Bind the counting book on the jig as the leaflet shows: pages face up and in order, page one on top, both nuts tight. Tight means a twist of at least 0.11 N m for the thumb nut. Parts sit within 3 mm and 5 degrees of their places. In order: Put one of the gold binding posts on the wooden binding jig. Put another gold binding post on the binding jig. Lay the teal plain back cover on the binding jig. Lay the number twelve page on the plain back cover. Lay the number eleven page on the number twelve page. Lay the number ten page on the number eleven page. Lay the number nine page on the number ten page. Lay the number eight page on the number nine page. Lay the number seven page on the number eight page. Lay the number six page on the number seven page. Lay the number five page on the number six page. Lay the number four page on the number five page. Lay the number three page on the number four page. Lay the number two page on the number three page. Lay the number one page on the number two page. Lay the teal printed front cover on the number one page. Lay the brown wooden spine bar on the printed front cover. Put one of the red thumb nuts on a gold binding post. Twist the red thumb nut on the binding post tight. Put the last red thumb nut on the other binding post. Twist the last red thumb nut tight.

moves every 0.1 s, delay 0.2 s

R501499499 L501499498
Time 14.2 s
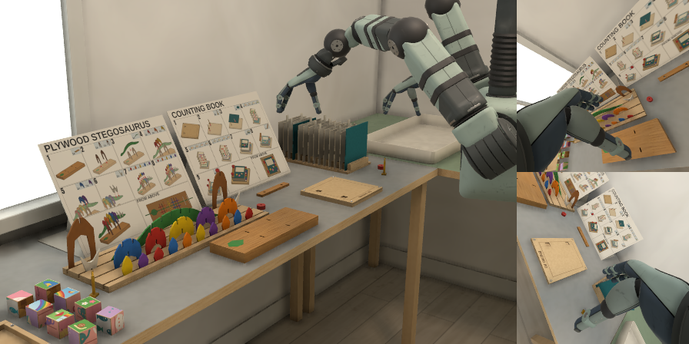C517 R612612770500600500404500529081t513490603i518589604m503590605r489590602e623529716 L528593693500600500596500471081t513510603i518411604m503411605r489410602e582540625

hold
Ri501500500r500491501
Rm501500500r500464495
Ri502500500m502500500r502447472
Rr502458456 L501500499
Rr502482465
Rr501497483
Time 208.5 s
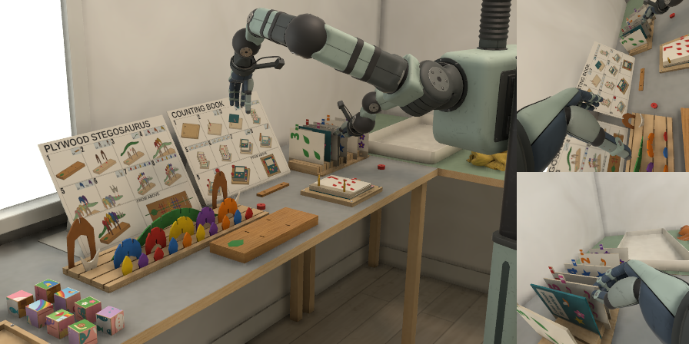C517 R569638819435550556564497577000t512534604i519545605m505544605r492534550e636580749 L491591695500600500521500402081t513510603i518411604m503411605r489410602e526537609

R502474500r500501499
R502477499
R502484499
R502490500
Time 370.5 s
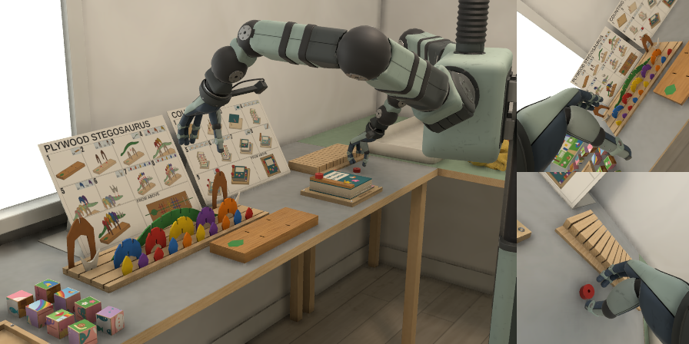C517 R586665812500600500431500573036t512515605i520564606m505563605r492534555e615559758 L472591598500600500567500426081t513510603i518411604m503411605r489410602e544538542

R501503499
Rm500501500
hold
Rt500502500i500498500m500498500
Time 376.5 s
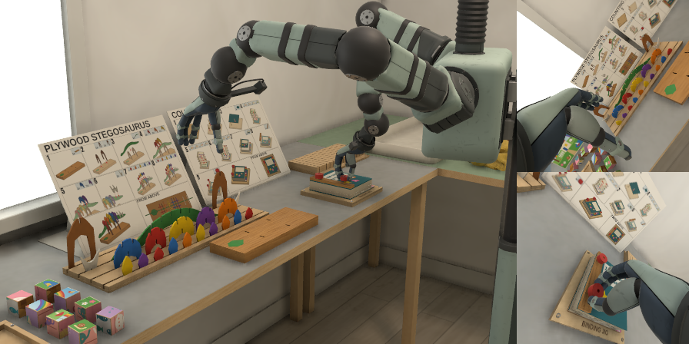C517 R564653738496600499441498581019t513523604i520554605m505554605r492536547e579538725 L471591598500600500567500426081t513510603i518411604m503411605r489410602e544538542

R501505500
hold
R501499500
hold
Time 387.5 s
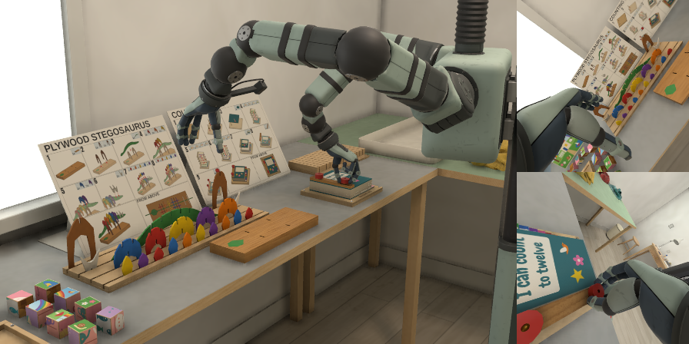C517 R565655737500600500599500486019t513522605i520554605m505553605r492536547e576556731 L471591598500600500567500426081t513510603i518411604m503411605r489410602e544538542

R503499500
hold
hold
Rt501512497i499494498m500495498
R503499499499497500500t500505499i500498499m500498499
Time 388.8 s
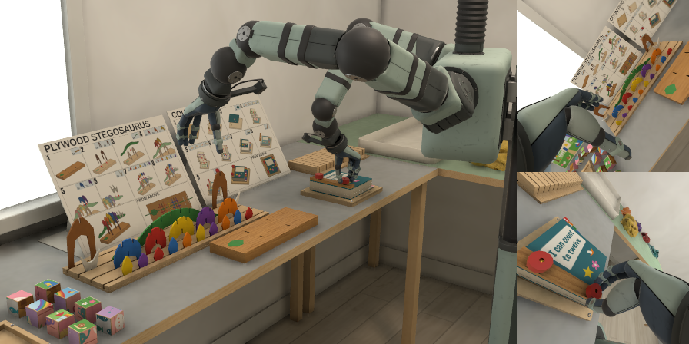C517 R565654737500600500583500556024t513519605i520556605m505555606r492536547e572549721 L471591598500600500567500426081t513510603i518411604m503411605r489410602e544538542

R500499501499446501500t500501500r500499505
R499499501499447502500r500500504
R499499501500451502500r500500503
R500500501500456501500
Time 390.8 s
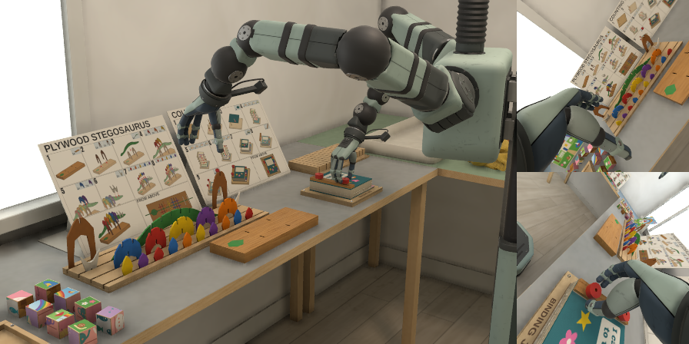C517 R564654738499600500432500427033t513516604i520562605m505562606r492534555e597542746 L472591598500600500567500426081t513510603i518411604m503411605r489410602e544538542

R503500498500446500500
R503501498500445500500
R503501498500445500500
R503501499499446500500
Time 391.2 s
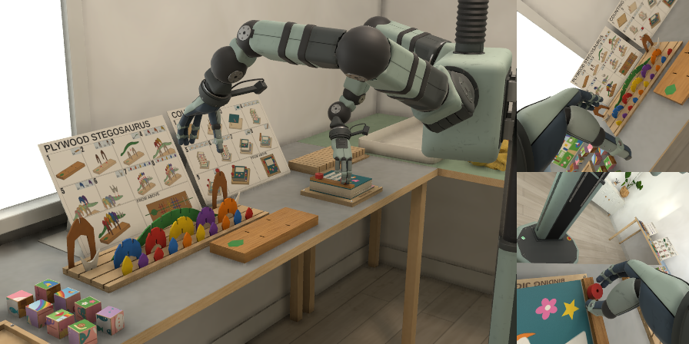C517 R564654738500600500508500400033t513516604i520562605m505562606r492534555e585549739 L472591598500600500567500426081t513510603i518411604m503411605r489410602e544538542

R502501499499463500500
R501500499500485500500
hold
hold
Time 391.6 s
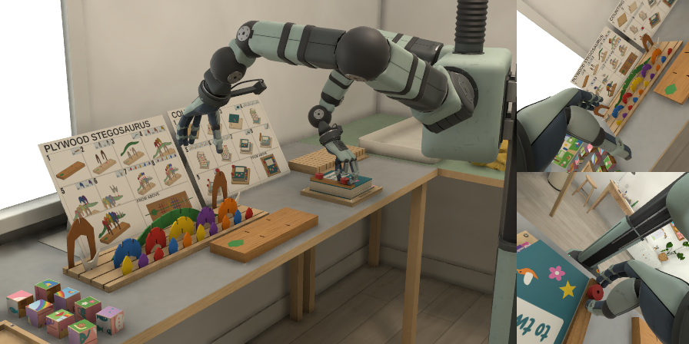C517 R564655737500600500567500426033t513516604i520562605m505562606r492534555e572554725 L471591598500600500567500426081t513510603i518411604m503411605r489410602e544538542

R502500501
hold
Rt500502500i500498500m500497500
Rt500505500i500495500m500494500
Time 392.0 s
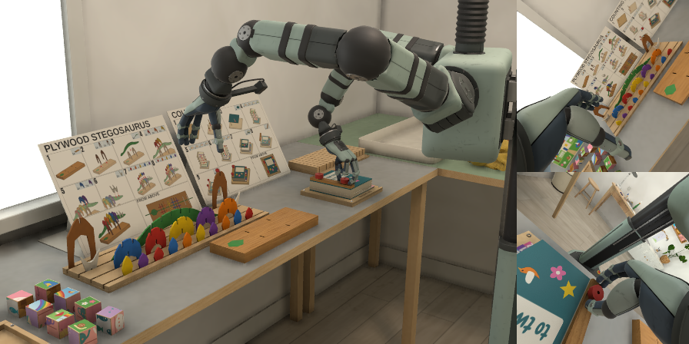C517 R565655737500600500567500426033t513516604i520562605m505562606r492534555e572554724 L472591598500600500567500426081t513510603i518411604m503411605r489410602e544538542

R501500500500501500500
Rt500504500i500495500m500494500
R501500500500502500500t500499500i500495500m500494500
R501499500500503500500i500495500m500494500
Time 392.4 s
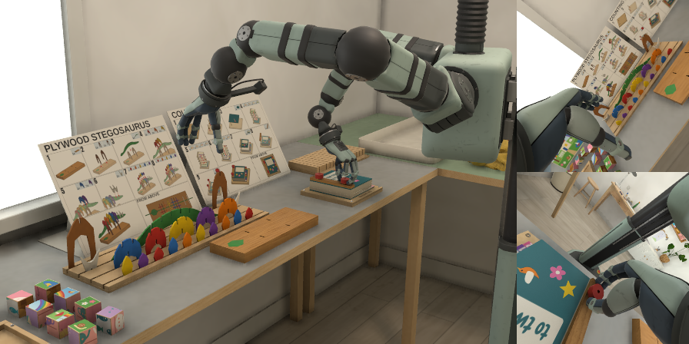C517 R565655737500600500567500425025t513520604i520558605m505557606r492534555e572554724 L472591598500600500567500426081t513510603i518411604m503411605r489410602e544538542

R501499500500506500500i500495500m500500499
R501500500500512500500i500495500m500501499
R500500500500521500500t500502500i500499500m500497499
R500499501500537500500t500508499i500497499m500494499
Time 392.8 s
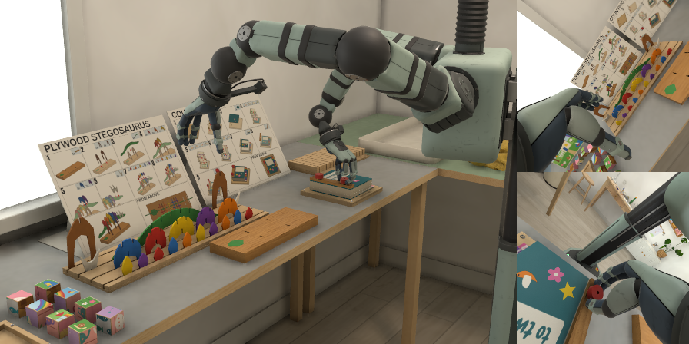C517 R564655737501600500561500421023t513518604i520552606m505553605r492534555e573554726 L472591598500600500567500426081t513510603i518411604m503411605r489410602e544538542

R500499501501550500500t501510498i499496498m500494498r500500497
R500499502501556500500t501510498i499495498m500494498
R500498501500557500500t502511498i499494498m500493498
R500498501500557500500t502512497i499493498m499492497r500500498
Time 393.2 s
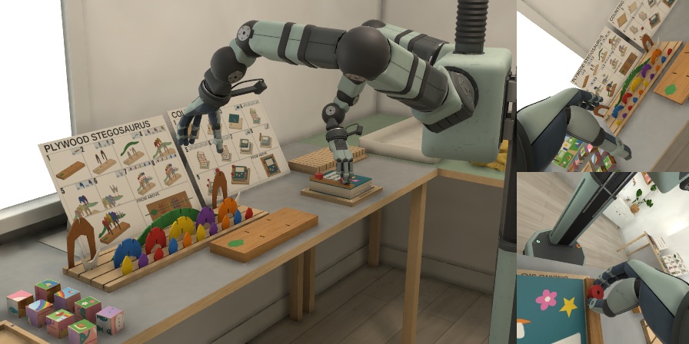C517 R564655737501600501504500400020t512520604i520552605m505552605r492534553e582551736 L472591598500600500567500426081t513510603i518411604m503411605r489410602e544538542

R501499501501556500500t502513497r500500498
R501498501501557500500r500500498
R501498501501556500500r500500498e523490510
R501498501501556500500r500500498
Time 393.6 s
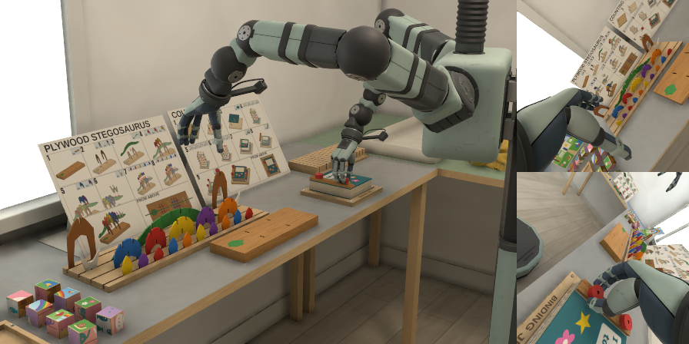C517 R564655738500600500426500433019t513520604i520552605m505552606r492534551e595544745 L472591598500600500567500426081t513510603i518411604m503411605r489410602e544538542

R501498501501554500500r500501498
R502498501500547500500
R502499500500539500500
R502499500501536499500e479496484
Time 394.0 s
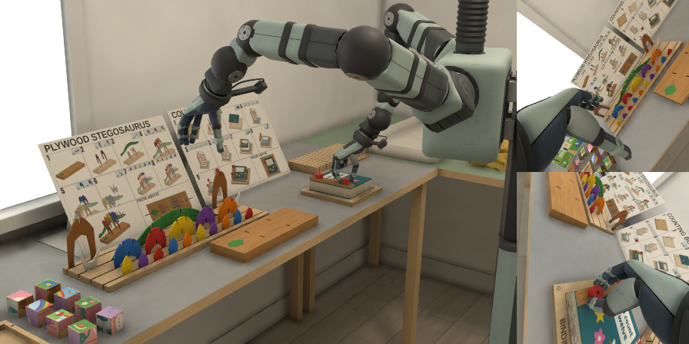C517 R564655738500600500400500509019t513520604i520552605m505552606r492535548e602540748 L472591598500600500567500426081t513510603i518411604m503411605r489410602e544538542

R502499499501532499500m500492496r500501499
R502499499500528500500
R502500499500526500500
R502500500500527499500
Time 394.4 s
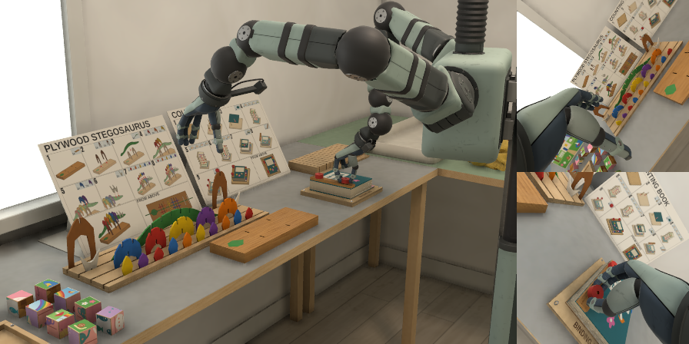C517 R564655738500600500418501557019t513520604i520552605m505552605r492536547e594539742 L471591598500600500567500426081t513510603i518411604m503411605r489410602e544538542

R502500500500530499500
R502499500501533499500
R502500499501535499500
R502500499501541499500
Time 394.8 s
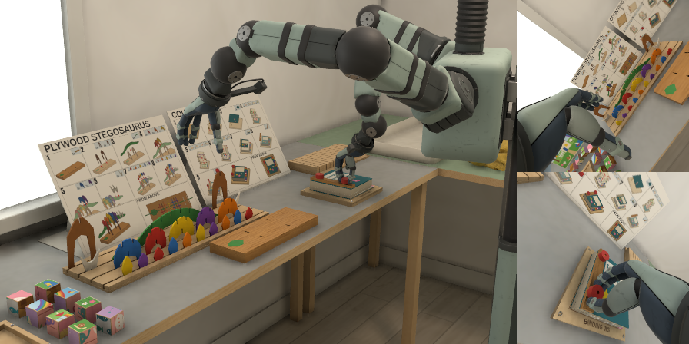C517 R564655738500600499443501582019t513520604i520552605m505551605r492536547e580540728 L471591598500600500567500426081t513510603i518411604m503411605r489410602e544538542

R503500500500550499500
R503500500500556499500
R502500499500558499500
R502500499500557499500t501512497m500493497
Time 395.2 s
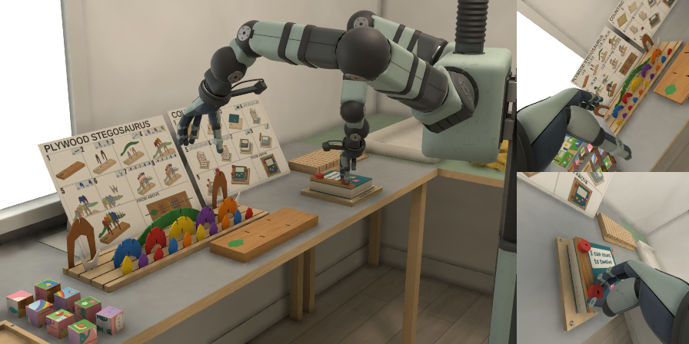C517 R565655738499600500514500599019t513520604i520552605m505551605r492536547e572543718 L472591598500600500567500426081t513510603i518411604m503411605r489410602e544538542

R502500499500557499500t501513497m500492497e502519516
R502500499500557499500t500512497m500493497
R502500499500557500500t500509498i499495498m500494498
R502500499500549500500
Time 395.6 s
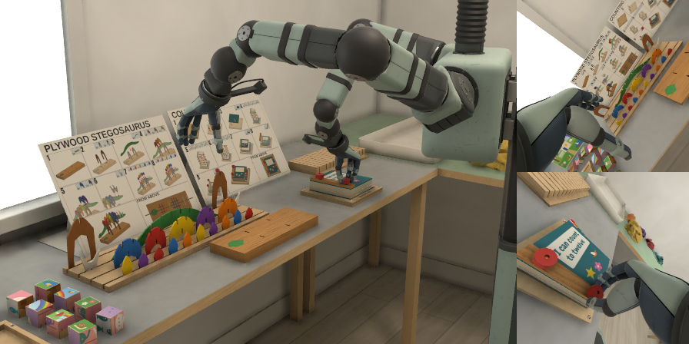C517 R565655737500600500584500554019t513520604i520552605m505552605r492536547e572549722 L471591598500600500567500426081t513510603i518411604m503411605r489410602e544538542

R502500500500536499500
R502500500500522499500i499496499
hold
hold
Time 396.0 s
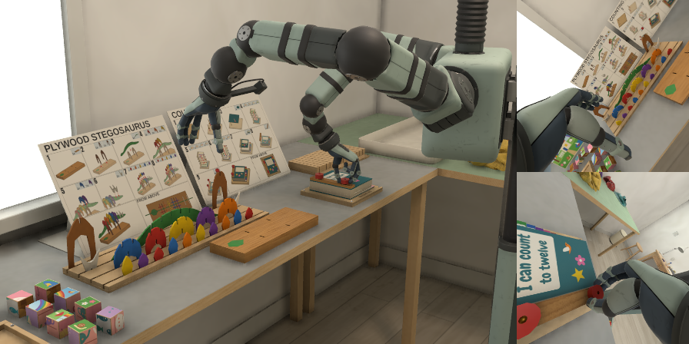C517 R565655737500600500600500490019t512520604i520551605m505551605r492536547e576556731 L472591598500600500567500426081t513510603i518411604m503411605r489410602e544538542

Rt502510498
R501499500t501505499i499498499m500497499
R501499500500497501500t499500500i500500499m500501500
R502499500500490501500t499499500i500501500
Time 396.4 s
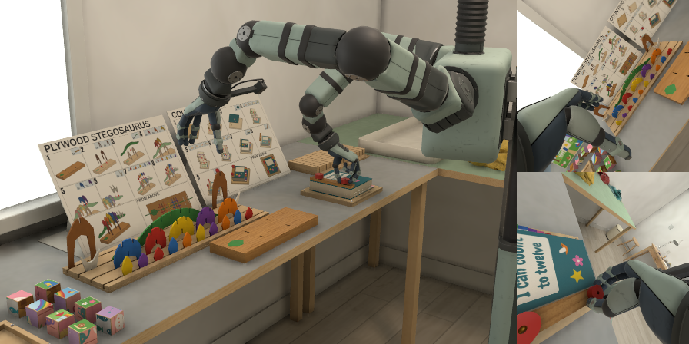C517 R565655737501600500599499487019t512519604i520551605m505551605r492536547e576557732 L471591598500600500567500426081t513510603i518411604m503411605r489410602e544538542

R502498500499480500500m500501500
R501498500500465500500t500499500i500501500m500501500
R501498500500452500500t500499500i500502500m500502500
R501499500500446500500t500495500i500506500m500506500r500500501
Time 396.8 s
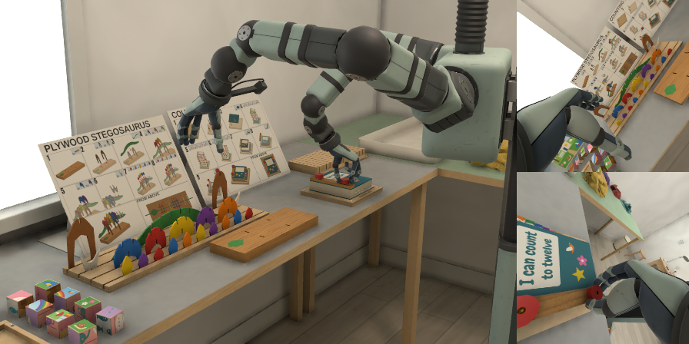C517 R565654737500600500600500509023t512517605i520553605m505553606r492536547e575555730 L472591598500600500567500426081t513510603i518411604m503411605r489410602e544538542

R501499501500446501500i500508500m500509500r500499504
R501499501499446501500t500498500r500499504
R501499501499446500500t500501500r500499505
R500500501500446501500t500503500r500499504
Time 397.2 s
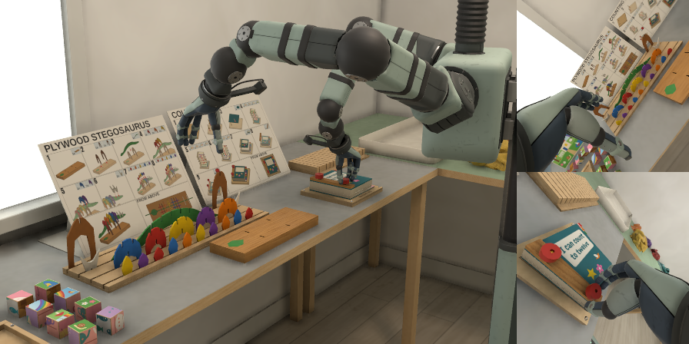C517 R565654737500600500570500572032t512514605i520558605m505558606r492536548e572547721 L471591598500600500567500426081t513510603i518411604m503411605r489410602e544538542

R499500501499447501500r500499504e505493504
R499499501499451501500
R500499501500457501500
R500499501500461501500e517492523
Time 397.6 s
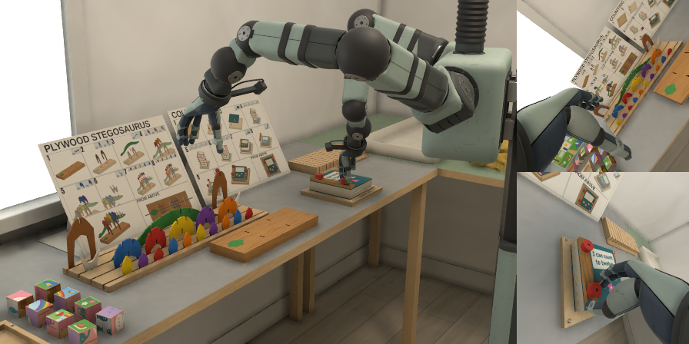C517 R565654737501600500485501599034t512516605i520562605m505562606r492534555e572542718 L471591598500600500567500426081t513510603i518411604m503411605r489410602e544538542

R500499501499467501500
R500499501500471501500
R500500501500472501500
R500499501500472501500
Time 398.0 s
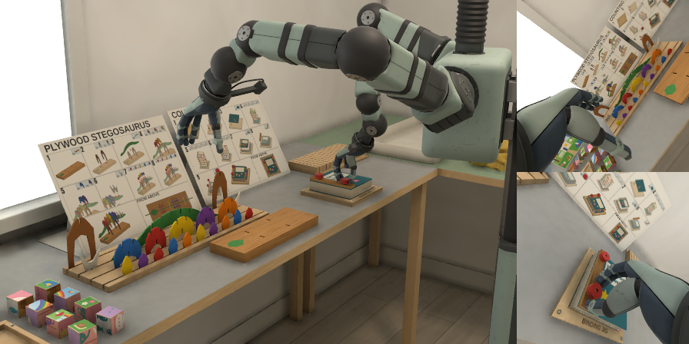C517 R565654738501600500440501580033t512516605i520562605m505562606r492534555e580539728 L471591598500600500567500426081t513510603i518411604m503411605r489410602e544538542

R500499500500471501500
R499499500500470500500
R499499500499470500500
R499499500499463501500
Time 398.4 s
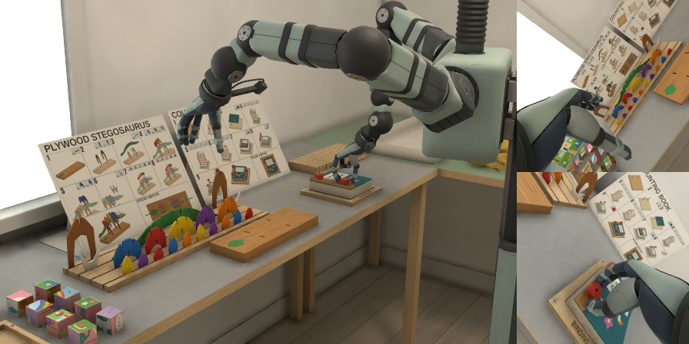C517 R565654738501600500410500543033t512516605i520562605m505562606r492534555e595538743 L472591598500600500567500426081t513510603i518411604m503411605r489410602e544538542

R499499500500453501500
R500499499500447501500
R501500499499445501500
R501500498499445500500
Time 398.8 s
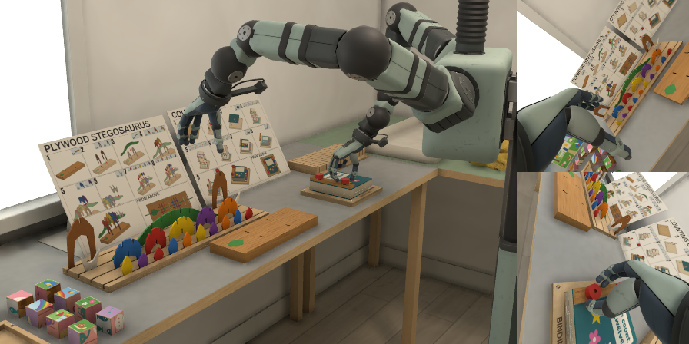C517 R564654738501600500400501493033t512516605i520562605m505562606r492534555e603540748 L472591598500600500567500426081t513510603i518411604m503411605r489410602e544538542

R502500498500445500500
R502500498500445500500
R502500498499446500500
R503500498499446500500
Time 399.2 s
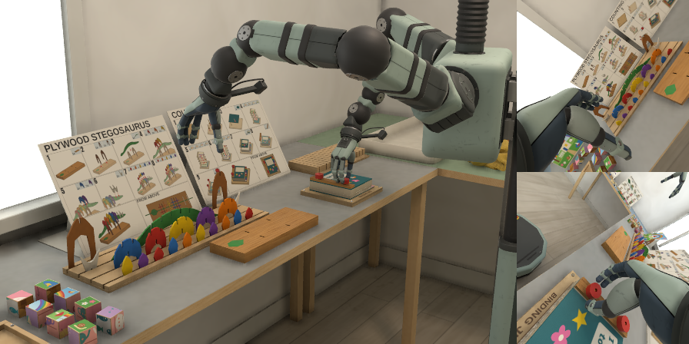C517 R564654738500600501447501415033t512516605i520562605m505562606r492534555e596543746 L472591598500600500567500426081t513510603i518411604m503411605r489410602e544538542

R503501498499445500500
R503501499500446500500
R503502499500446500500
R502501498499460500500
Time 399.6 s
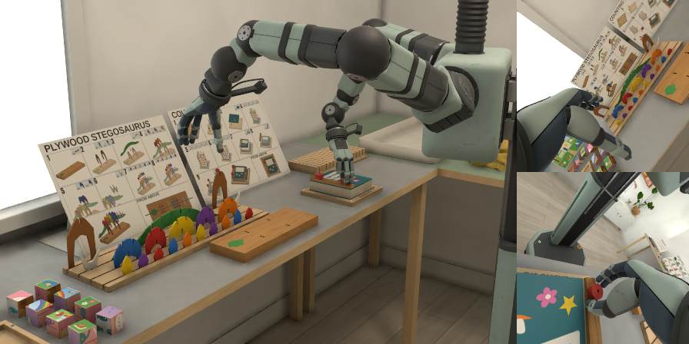C517 R564654738500600500527500404033t512516605i520562605m505562606r492534555e582550737 L472591598500600500567500426081t513510603i518411604m503411605r489410602e544538542

R502500499499483500500
hold
R502500501
hold
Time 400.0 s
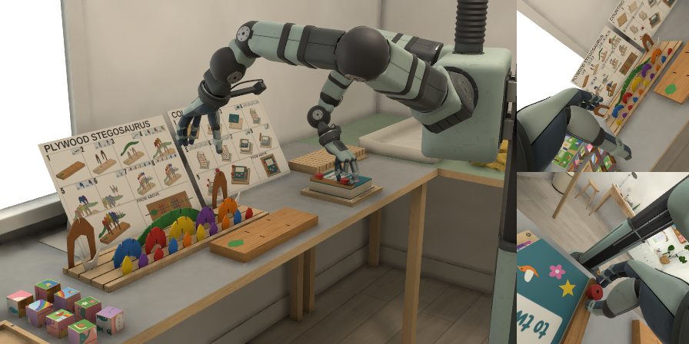C517 R565655737501600500568499427033t512516605i520562605m505562606r492534555e572554724 L471591598500600500567500426081t513510603i518411604m503411605r489410602e544538542

hold
hold
hold
R501500500
